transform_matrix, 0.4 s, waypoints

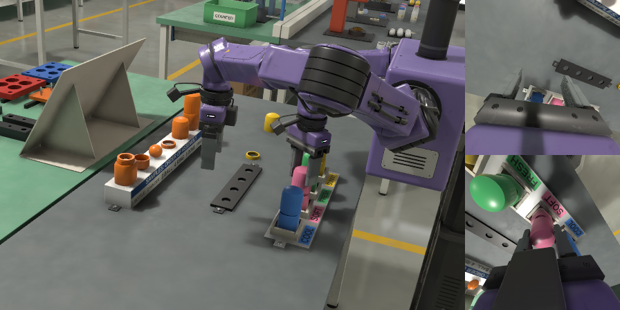R 268 133 101, -1 0 -100, -83 56 1, 46. L 446 279 172, 0 0 -100, 21 -98 0, 80. Base. Camera 70 1294 682, 28 -86 -42, -93 -35 9
right matrix: -0.555 -0.832 -0.005 0.268 -0.832 0.555 0.002 0.133 0.001 0.005 -1.000 0.101; gripper: 0.046
left matrix: 0.978 0.206 -0.002 0.446 0.206 -0.978 0.000 0.279 -0.002 0.000 -1.000 0.172; gripper: 0.080
base: 0.000 0.000 0.000

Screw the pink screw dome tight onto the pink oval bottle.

right matrix: -0.989 0.147 -0.004 0.268 0.147 0.989 0.004 0.131 0.004 0.004 -1.000 0.098; gripper: 0.037
left matrix: 0.978 0.207 -0.001 0.446 0.207 -0.978 -0.002 0.280 -0.001 0.002 -1.000 0.171
